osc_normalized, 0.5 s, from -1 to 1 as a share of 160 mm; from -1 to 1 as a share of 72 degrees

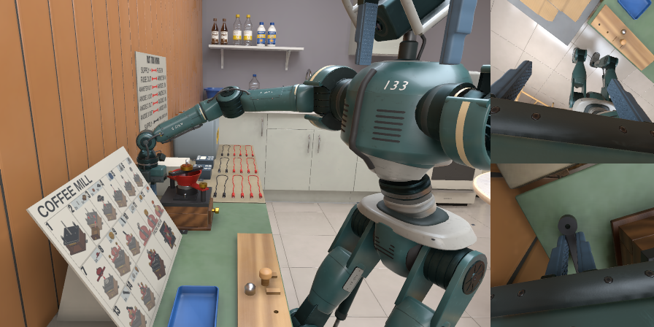R 518 -538 794, 0 0 -100, -88 48 0, 13. L 350 261 1249, 0 0 -100, 0 -100 0, 110. Base. Camera 690 553 1224, -42 -87 -26, -90 43 3

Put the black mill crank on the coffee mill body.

[-0.052, 0.010, 0.610, 0.002, 0.000, 0.102, 1.00, 0.000, 0.000, 0.000, 0.000, 0.000, 0.000, -1.00, 0.000, 0.000, 0.000]
